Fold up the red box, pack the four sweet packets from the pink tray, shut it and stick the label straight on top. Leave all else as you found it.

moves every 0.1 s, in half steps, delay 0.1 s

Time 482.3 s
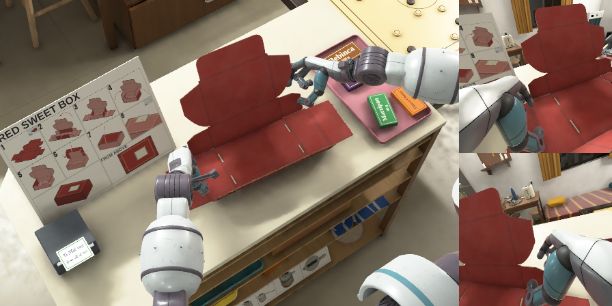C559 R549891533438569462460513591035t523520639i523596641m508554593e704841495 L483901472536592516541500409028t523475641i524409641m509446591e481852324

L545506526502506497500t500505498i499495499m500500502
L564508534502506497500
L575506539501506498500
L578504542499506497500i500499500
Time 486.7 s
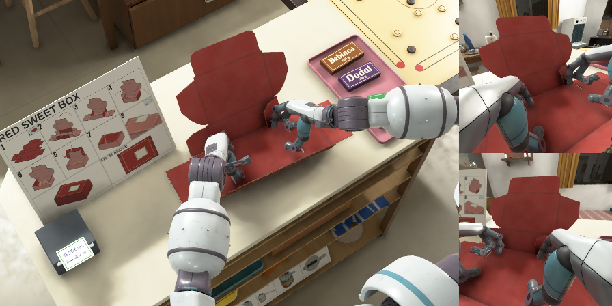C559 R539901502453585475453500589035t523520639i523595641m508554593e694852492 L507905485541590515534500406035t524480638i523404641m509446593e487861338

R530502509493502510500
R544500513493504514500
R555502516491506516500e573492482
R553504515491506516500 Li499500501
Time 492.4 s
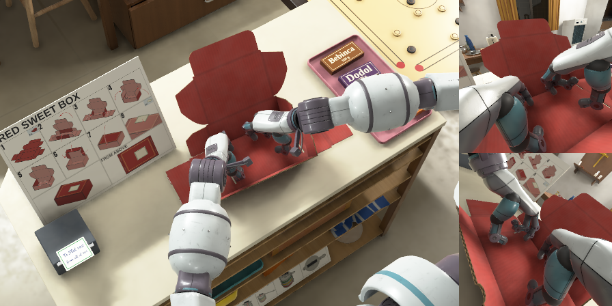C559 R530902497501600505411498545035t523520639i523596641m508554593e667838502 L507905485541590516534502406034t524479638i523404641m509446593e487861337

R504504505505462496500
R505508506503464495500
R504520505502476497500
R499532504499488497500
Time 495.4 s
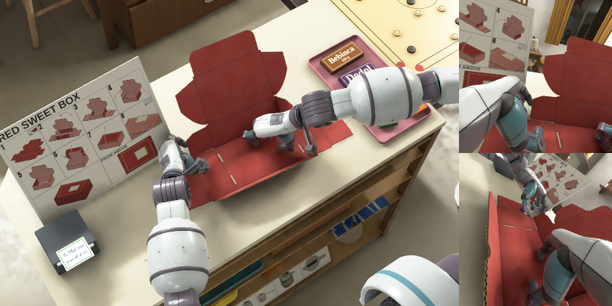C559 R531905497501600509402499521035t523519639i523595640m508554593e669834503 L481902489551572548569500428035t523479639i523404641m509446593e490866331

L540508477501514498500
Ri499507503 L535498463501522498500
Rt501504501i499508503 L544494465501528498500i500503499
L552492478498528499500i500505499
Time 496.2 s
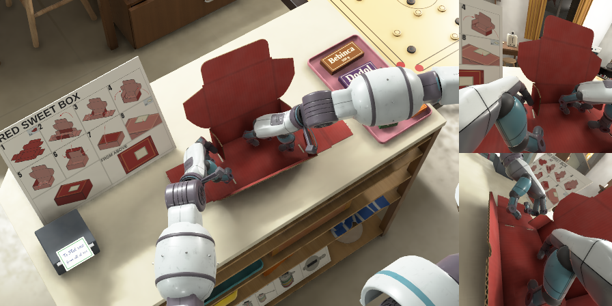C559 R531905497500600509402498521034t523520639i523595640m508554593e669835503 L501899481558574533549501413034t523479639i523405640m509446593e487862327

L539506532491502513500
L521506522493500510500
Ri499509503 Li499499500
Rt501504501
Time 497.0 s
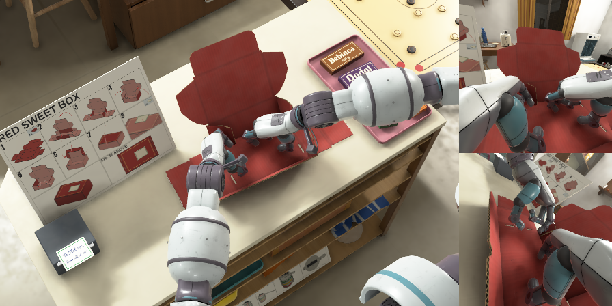C559 R531905497499600509402498521032t523523638i523595640m508554593e670835503 L506899485552580529547501412034t523480639i523405641m509446593e487862330

L458510466505492489500
Rt498501501i498510504 L461520461504492491500
L459522457503490492500
L452524453503486492500
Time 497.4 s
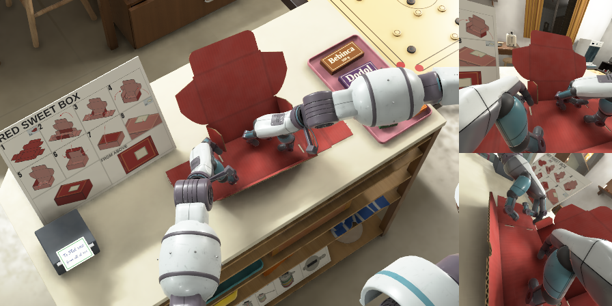C559 R531905497499600509402497521032t523523638i523595640m508554593e670835503 L499900477556576534552500415035t523480639i523404641m509446593e487860320

Rt497500501i498511504 L441520448505480493500i500501500
L433516446505478493500i500501500
L452510464i500500501e497482454
Rt496499500 L479508488499494497500i500499500e497488483
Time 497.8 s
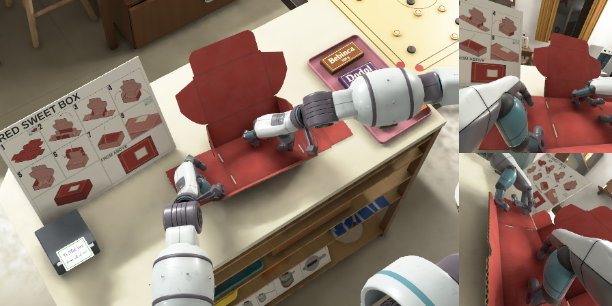C559 R531905497499600509402497521031t522523638i523595640m508554593e670835503 L488902467554572544563501422034t523479639i523405641m509446593e487857308

Ri498512504 L495506504
hold
hold
Ri498513505 L496506502500500500500
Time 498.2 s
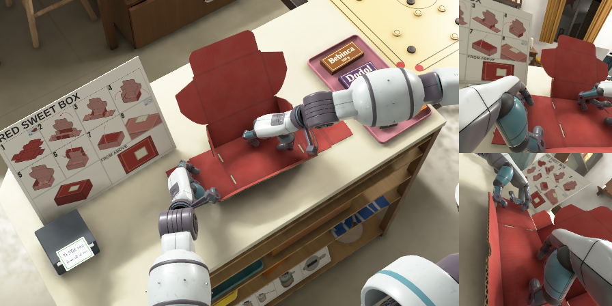C559 R531905497498600509402496521031t520523638i523594640m508554593e670835503 L487902466553572544564500423035t523479639i523404641m509446593e487857308

Rt498498501i498514504 L494506498i500501500
L483512479501494498500
Ri498515504 L476516457502488497500
L494518442
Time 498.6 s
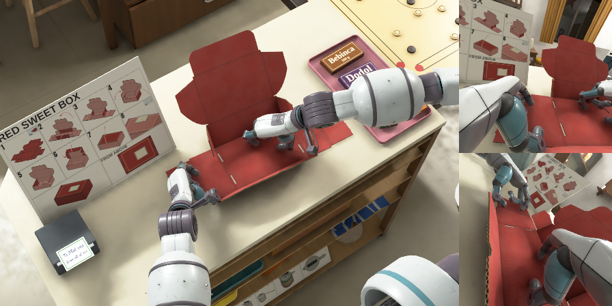C559 R531905497498600509402496521031t520523638i523594640m508554593e670835503 L485903463552572546566500425034t523479639i523404641m509446593e487855303

Rt499497501 L522512447
Ri498516504 L544510475
L550508505
Ri498517504 L538506533
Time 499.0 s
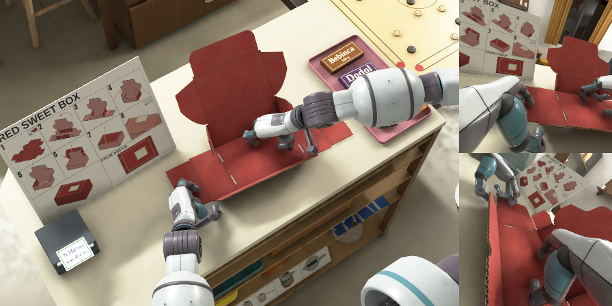C559 R531905497498600509402496521031t519523638i523594640m508554593e670835503 L490904454551571548568501427034t523479639i523404641m509446593e490855296

L521504546
Rt499496501 L499500558
Ri498517504 L486496563
Ri498518504 L488492567
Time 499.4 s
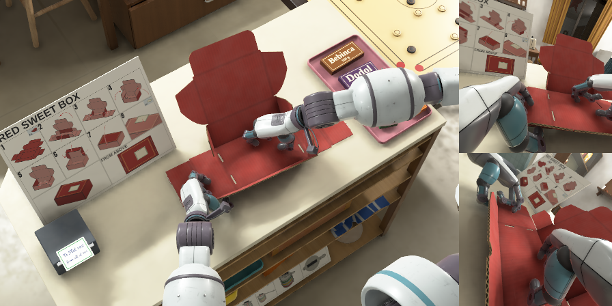C559 R531905497498600509402496521032t519522638i523595640m508554593e670835503 L494904463552571548568500426035t523480639i523404641m509446593e492862305

Rt500497501 L502492567497502501500
L525496563494510505500t501500500
Rt501497501 L542498558492518512500
Ri498519505 L552502551489524516500e485496567
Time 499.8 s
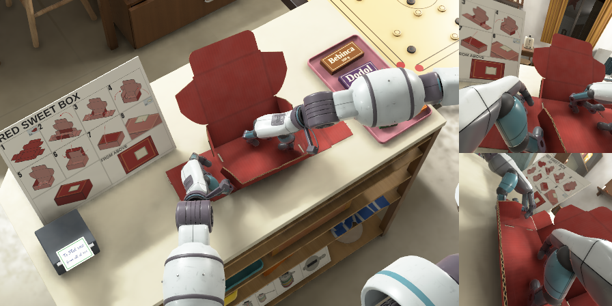C559 R531905497498600509402496521032t519522638i523595640m508554593e670835503 L497901475553573544564500423035t522480639i523404641m509446593e491865318

L557504541486528520500
Ri497519504 L551502532486524517500t502500500i500499500
Rt501497500 L541504526488518514500
Rt502497500 L519504515494510508500t502500500
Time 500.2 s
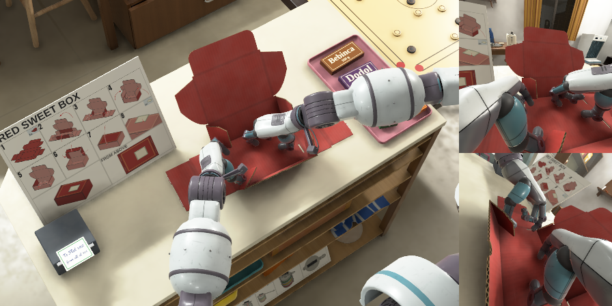C559 R531905497498600509402496520033t520521637i523595640m508554593e670835503 L509901482549583527548500413035t523480639i523404641m509446593e489864330

Rt502498500i498520504
L487506498502496497500
Rt501500500 L474506492504490491500
L454506485507482486500
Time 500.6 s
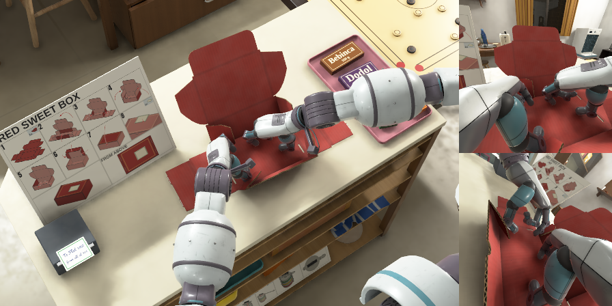C559 R531906497498600509402496520034t521520637i523595640m508554593e671835503 L509901482548583527548501412035t524479639i523404641m509446593e489864329

Rt501501499 L440508481510478482500
L434512479510480485500
Rt502500501 L437514479509484487500
Rt502499503 L450512478508488488500t499500500
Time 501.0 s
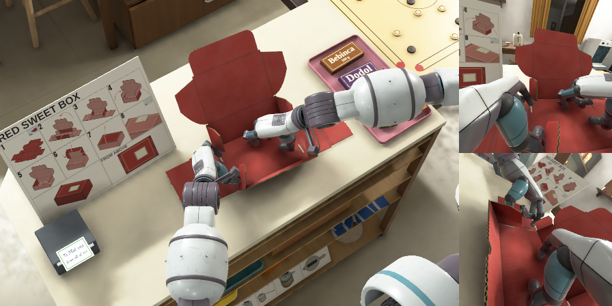C559 R531906497497600509402495520034t522521636i523596640m508554593e671835503 L498901478552576539559501420035t524479639i523404641m509446593e490864320

L466512469508490488500
L496510453510492490500
L522508440511494488500
Rt501499502 L538506431509494487500e512486416
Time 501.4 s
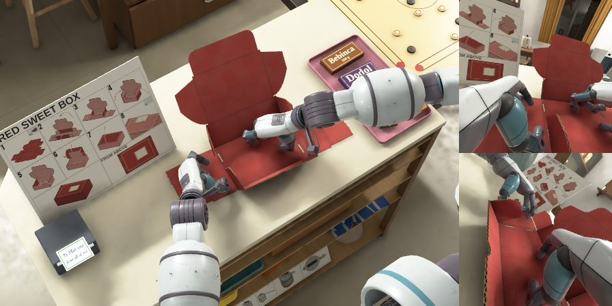C559 R531905497498600509402496520035t522521638i523598641m508554593e670835503 L495902470555569547565501424035t524479639i523404641m509446593e491863308

Ri498516503 L544506436509494487500e516488421
R498538503t501499502 L547504464507492490500e532514447
Rt502498502 L545502495505490493500
Ri498514503 L541496521502488497500
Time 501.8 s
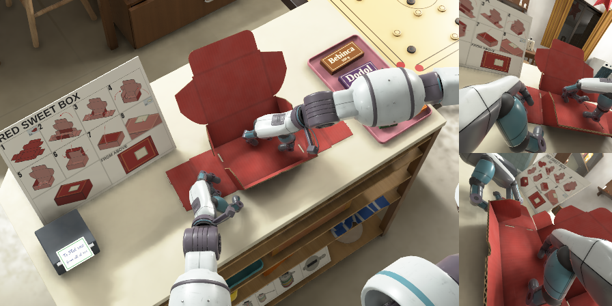C559 R531905497499600509402497521035t522521638i523599641m508554593e670835503 L504901460557562554569501427035t523479639i523404641m509446593e497865297

Rt502498502 L531494533501486498500
Ri499512504 L508486537
Rt503497503i499511504 L490484539498496499500
L473484542
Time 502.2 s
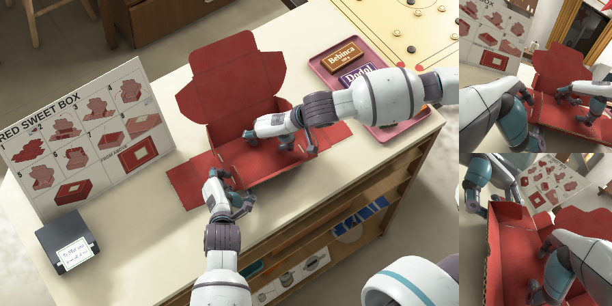C559 R531905497499600509402497520035t522521639i523599641m508554593e670835503 L509899465553561559574501433035t523480639i523404641m509446593e504874302

Ri499510503 L475490543
L482496529
Rt503497502i499509503
L497502508i500501500
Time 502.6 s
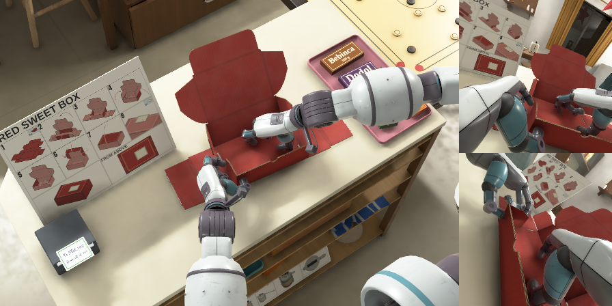C559 R530905497499600509402497521035t523521639i523599642m508554593e669835503 L505896471553561558574500433036t521481639i523404641m509446593e502874307

Ri499508503
Ri499507502 Lt503499500
Rt503495502i499506502 L497504508
Lt504498500
Ri500505502
Ri500504502 Lt504498499
L501504503
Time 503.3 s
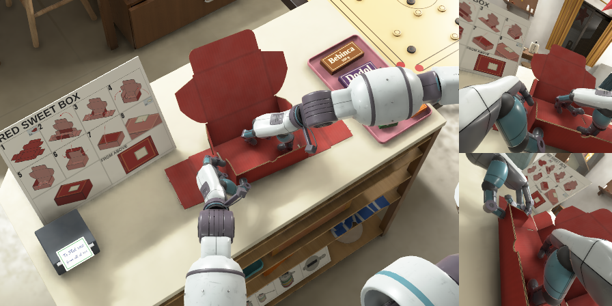C559 R530905498500600509402498521035t523521639i523599641m508554593e669835503 L505896471553561558574500433036t522481640i523404641m509446593e502874307

Ri500503502 L506506492t504498499
Rt503495502 L511510484t504498499
Ri500502502 L511514481
L507514483t499500500
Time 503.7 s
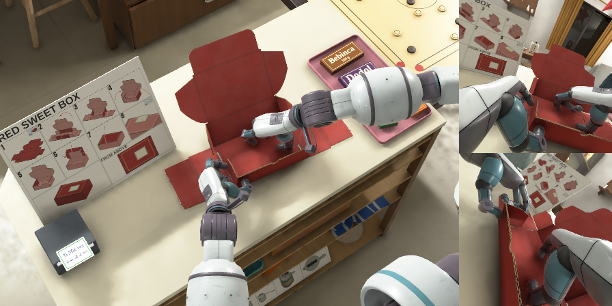C559 R530905498500600509402498521036t523520639i523598641m508554593e669835503 L508897467553561559574500433033t526479638i523404641m509446593e504874304

Ri500502502 L503512485500502500500t497501501
Ri500501502 L492514483499508502500
L476514479496516502500
L460510477496522502500
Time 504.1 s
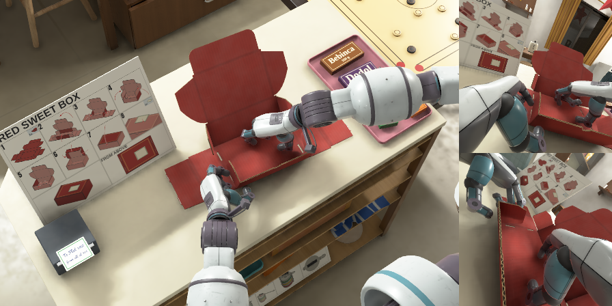C559 R530905498500600509402498521036t523520639i523598641m508554593e669835503 L507899463555562555571501429034t523480639i523404641m509446593e500869300

Ri500500501 L452508479497528505500
L453502487497530508500
Ri500499501 L457496499498532513500
L467494509499534516500
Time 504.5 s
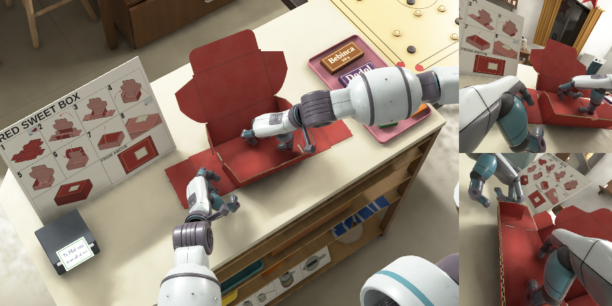C559 R530905498500600509402498521036t523520639i523598641m508554593e668834503 L499899460561567543555503416034t523480639i523404641m509446593e486852301

L471492514500536517500
Ri500498501 L473492515500536517500
L473492515500536517500
L475492515500534517500e487500547
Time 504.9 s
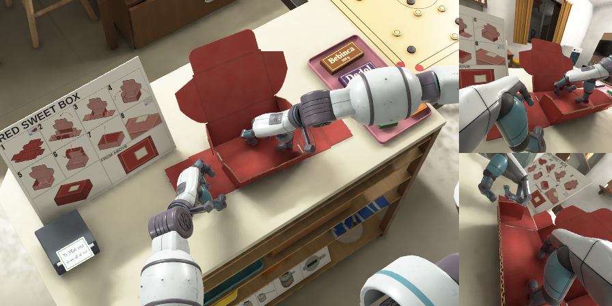C559 R530905498500600509402498521036t523520639i523598641m508554593e668834503 L494897461561574528532510406034t523480639i523404641m509446593e483852309

L477494513499534519500
Rt503497502i501497502 L477494513499534519500
L475492512500536517500
L476494510500536517500
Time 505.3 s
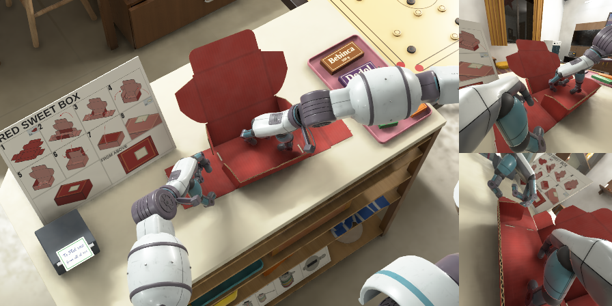C559 R530905498500600509402498521036t523519639i523597641m508554593e668834503 L489896462556582514507513401034t523480639i523404641m509446593e481852319

Rt503498502i501496502 L478494511500536517500
L478494511499534519500
Ri501496501 L479494510499534519500
Rt503499501 L478496507499534519500
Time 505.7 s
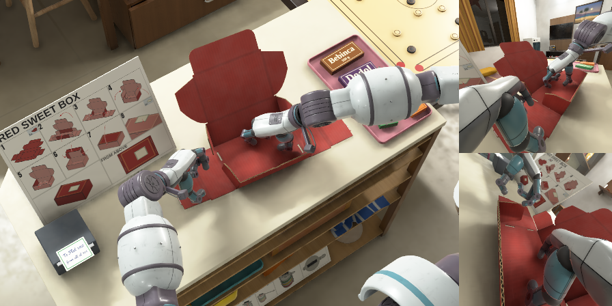C559 R530905498500600509402498521036t523519639i523597641m508554593e668835503 L485894463547588502481513403034t523480639i523404641m509446593e480850329

L478498507499536516500
Ri501495501 L477500506500534517500
L478502507503534517500
Rt503499501 L479510505509534516500
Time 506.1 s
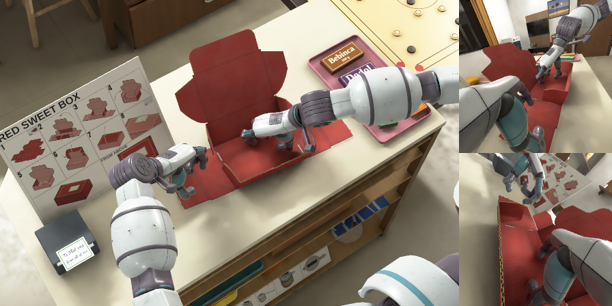C559 R530905498500600509402498521036t523520639i523597641m508554593e668835503 L481894463535593494456511411034t523480639i523404641m509446593e479849339

Ri501494500 L479514505513534514500
L479518505515532513500
Rt502500501 L478518504516532511500e500496524
Ri501494501 L481520504516534511500
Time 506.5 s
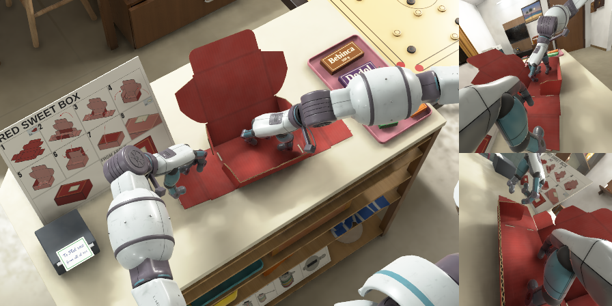C559 R530905498500600509402498521035t523520639i523597640m508554593e668834503 L477896464526597497436515425034t523480639i523404641m509446593e479849344

L479520502516534511500
Ri501493501 L480524501516532511500
L477522501516532511500
Rt502500501 L480520501513528509500
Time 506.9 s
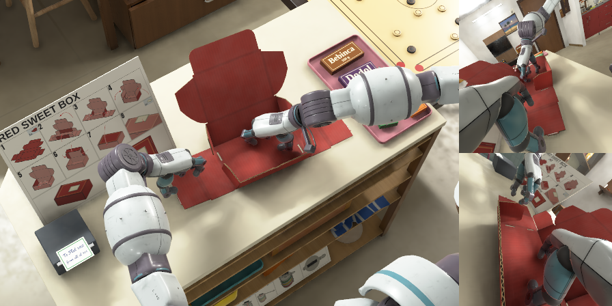C559 R530905498500600509402498521035t523520639i523597641m508554593e668834503 L472900464518598505419518444034t523480639i523404641m509446593e480849349

Rt502501501 L483516503510522507500
L489512502505512506500
hold
hold
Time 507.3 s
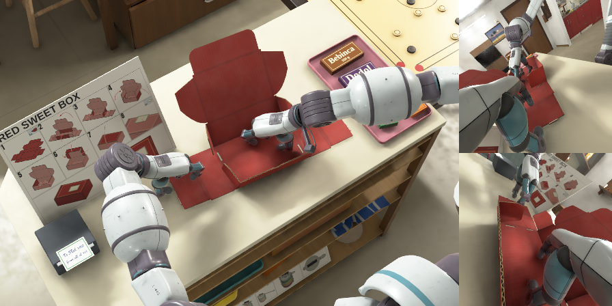C559 R530905498500600509402498521035t523520639i523597641m508554593e669834503 L470902464515599509413517454034t523480639i523404641m509446593e480849350

Ri501492501 L498504503498500499500
hold
Rt502502500 L498504503
hold
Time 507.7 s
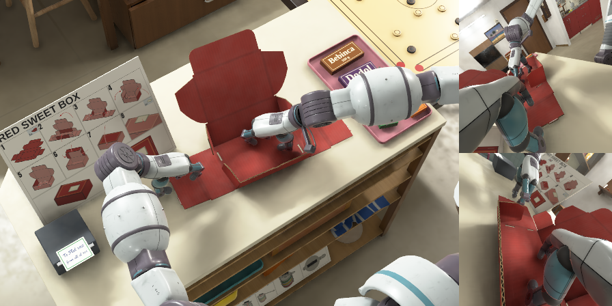C559 R530905498500600509402498521035t523520639i523596641m508554593e669835503 L470902464515599508413517454034t523480639i523404641m509446593e480849351

L498508506500502500500
Rt501501501i501493500 L499514509
L500520514500502500500
L500522514498502499500
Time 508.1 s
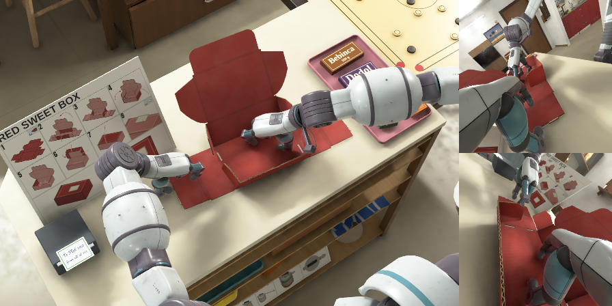C559 R530905498499600509402497521033t523521638i523595640m508554593e669835503 L470903465515598508412517455034t523480639i523404641m509446593e481849352

L503518514
L503512509500502500500
Rt500501501i501494501 L507510507
L512508508
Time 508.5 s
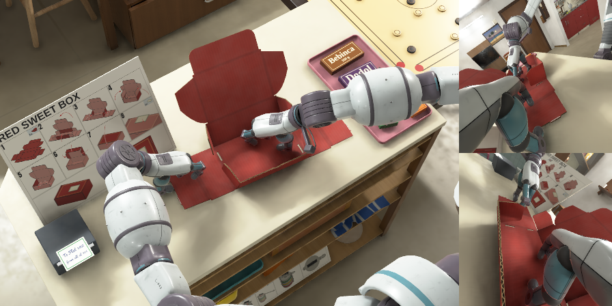C559 R530905498500600509402498521033t523521638i523595640m508554593e669835503 L471904467515598508412517456034t523479639i523404641m509446593e481850355

L513508509
Rt500501501 L515508510
Rt499501501 Lt500499500
L509508508
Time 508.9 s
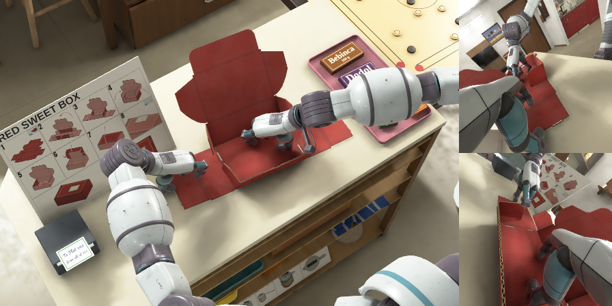C559 R530905498499600509402497521033t523521638i523595640m508554593e669835503 L473904467515599508412517456037t523482640i523404641m509446593e482850354

Ri501495501 L507510507t500497499
Rt498501501i501495502 Lt500496499
hold
Ri501496502 Lt500495499
hold
Rt498501501 L507508507t500495498
Ri501497502 L507508507501500496500t500494498
L505504506502500494500
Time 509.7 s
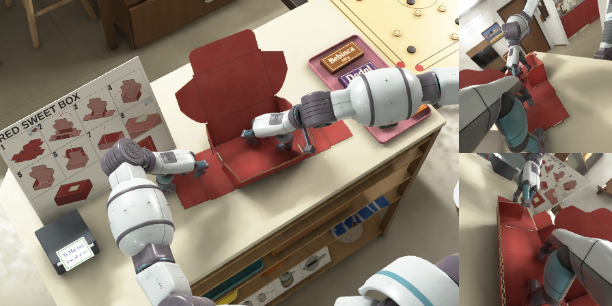C559 R530905498499600509402497522033t522521638i523595640m508554593e669835503 L473904467514599508412516456037t523482640i523404641m509446593e482850355

Rt497501501 L504500505503500492500
Ri501498502 L502496504505500489500t500493498
L502492504507500486500t500493497
L501490503508500481500
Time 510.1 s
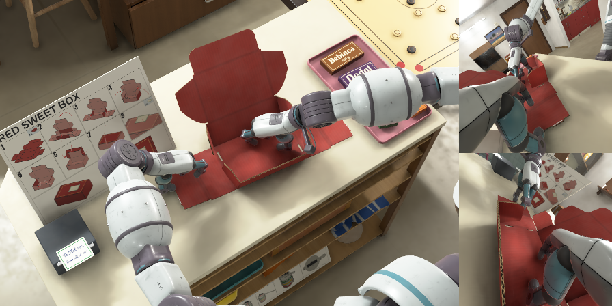C559 R530905498499600509402497522032t521522638i523595640m508554593e669835503 L473903467519598510413522456036t523481640i523404641m509446593e482851354

L501490503509500480500
Ri501499503 L501490506510500478500t500493497
L501490506511500476500t500494498
Rt497500501 L501490506511500476500
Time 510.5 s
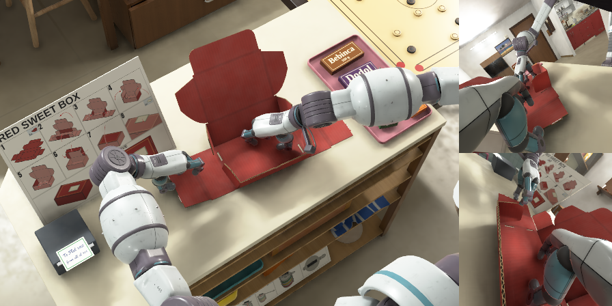C559 R530905498499600509402497522032t521522638i523595640m508554593e669835503 L472899467532593517417536458034t523479638i523404641m509446593e483853355

Ri500500503 L504490505510500478500t499495499
L507482507507500483500
L515472513t499496500
L522468518498502499500t500496500
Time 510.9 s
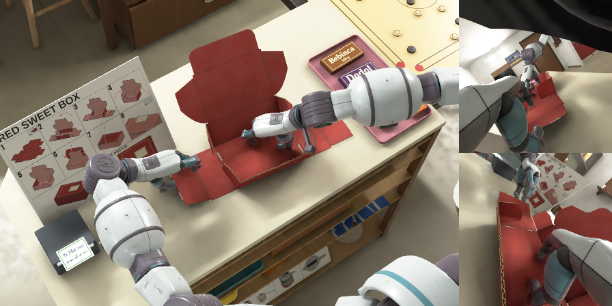C559 R530905498499600509402497522032t520522638i523595641m508554593e669835503 L473895467543587522422549461033t523478638i523404641m509446593e484854356

Ri500501503 L528470519495502507500
Ri500501502 L532476520494500513500t500496500e491488489
L536482522491500516500t500497501e488486489
Rt498498500i500501502 L536486522493500514500
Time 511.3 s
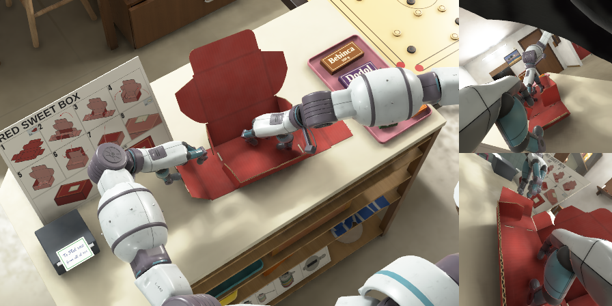C559 R530905498499600509402497522032t520523638i523595641m508554593e669835503 L479888470536592518418540459033t523478638i523404641m509446593e482851355

Rt498498501 L530492520495500511500
Ri500501503 L520496516495500507500
Rt499497501 L509502508t501499501
Ri500502503
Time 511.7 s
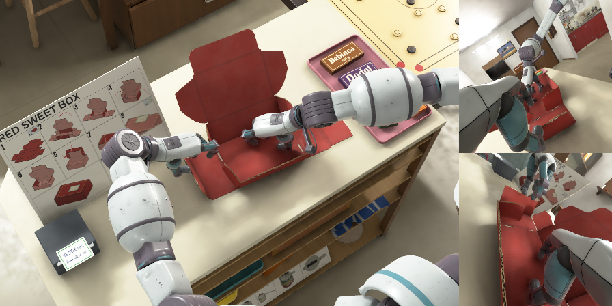C559 R530905498499600509402497521032t520523638i523595640m508554593e669835503 L483886472530594515416533458032t523478639i523404641m509446593e481850355

L498506503501500498500t501500500
L499506504t501500500
Rt499497501
L504506505499500497500
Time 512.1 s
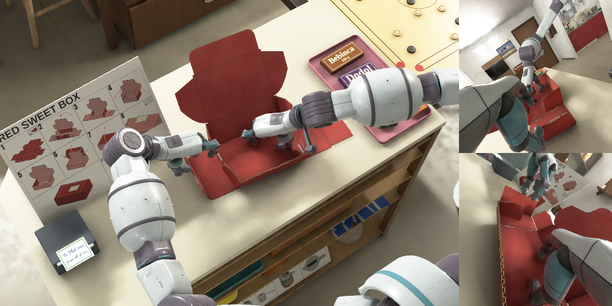C559 R530905498498600509402497521032t520522638i523595640m508554593e669835503 L483886472530594516416534458034t523479639i523404641m509446593e482850355

Ri500503503 L510508510502500494500
Rt499496501 L520512514504500491500t501500500
L527516517506498487500i500501497
L534516521507498486500i501504495
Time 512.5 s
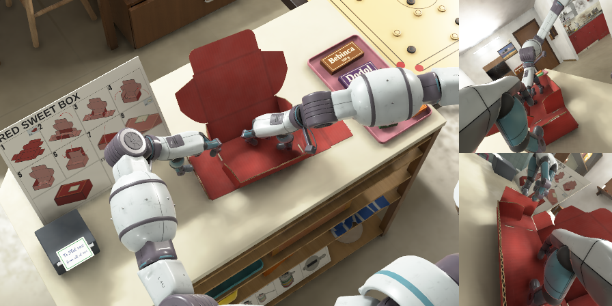C559 R530905498498600509402496521032t520522638i523595640m508554593e669835503 L486886474534592517417538459034t523479639i523405641m509446593e483853355

Ri500504504 L536514522507500486500i501504495
L537514523507500486500t500499499i500500501
L531514522506500487500t500495499i500501502m500500498
L514512512502500494500m500500497
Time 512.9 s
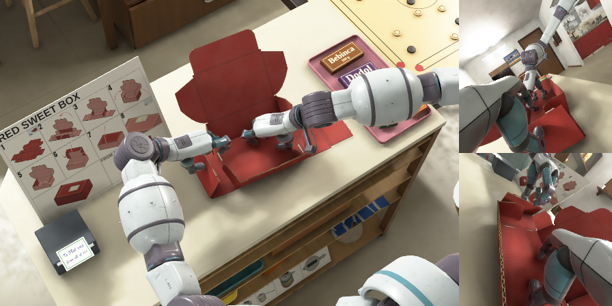C559 R530905498498600509402496521033t520521638i523595640m508554593e669835503 L494888478542588522422548460033t524480639i524407637m509446593e487858357

Rt500497500 L496512502499500502500t500494498i500504498m500500497
Ri500505503 L474514492494500508500i500503498m500500497
Rt500498500i500505504 L464520485493500514500t500496499e484478491
L456520482490500518500t501494495i501505497m500500498e480472491
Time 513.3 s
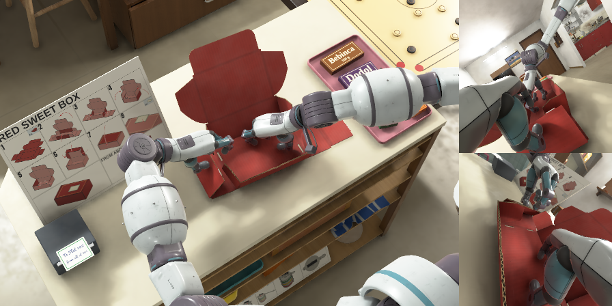C559 R530905498498600509402496521034t520520637i523595640m508554593e670835503 L492890477540589520420545460026t523474637i525411636m509445589e486856357

Rt501500500i500505504 L455520481490500518500t501497496i501503498
L456520482490500518500i500501499
Rt501501500 L460520484490500518500t500498499i500502500
Ri500506504 L466516489493500514500
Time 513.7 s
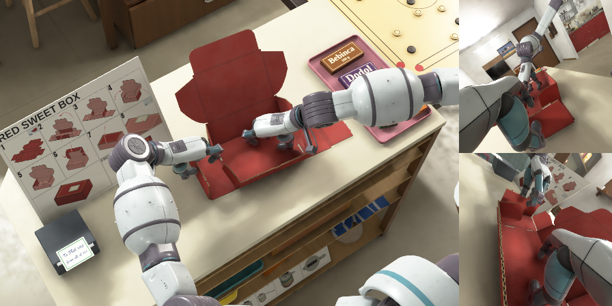C559 R530906498498600509402496521034t520520637i523596640m508554593e670835503 L484894472528595515415532457021t524471633i525414634m509445588e483852355

Rt501501500 L476512493494500508500t500497500i500503500
Rt501500500 L487508498t500500501i500499501m500500505
Rt501500500 Lt500501501
Rt501500500 L496506502499500502500
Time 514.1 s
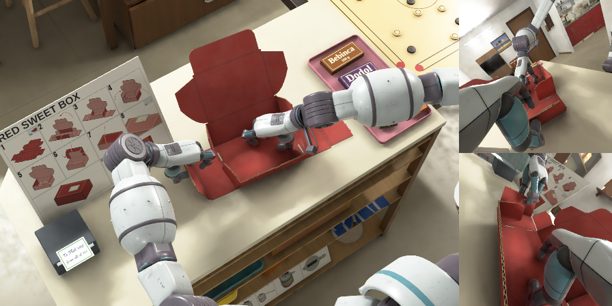C559 R530906498497600509402495521033t521521637i523596640m508554593e670835503 L480895470523596512414526456017t524468633i526416635m509446590e482851355

hold
hold
L498504503
L498504503499500497500t500497500i500503500
Ri500506504 L496506502501500496500t500495500i500505500
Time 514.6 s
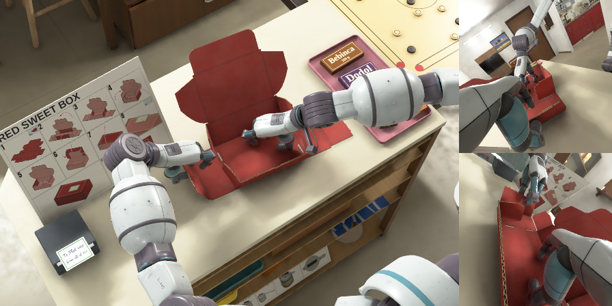C559 R530906498497600509402495521033t522521637i523596640m508554593e670835503 L479895470523597512414526456019t524469633i526415635m509446593e482851355

L493510503502500494500
L492514502504500491500t500502500i501505500
L492514502506500487500t500503500i500502500
L493516500506500487500t500498499i500503499m500500499
